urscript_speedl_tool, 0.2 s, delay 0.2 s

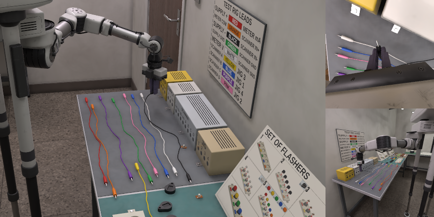R 1 863 1773, 1 100 0, 77 0 -64, 10. Base. Camera 946, 2 47 88, 100 -5 0

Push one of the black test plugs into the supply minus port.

speedl(in_tool([-0.021, 0.043, -0.002, -0.01, 0.00, 0.65]), a=5)
rq_move(255)
set_base([0.000, 0.000, 0.00])
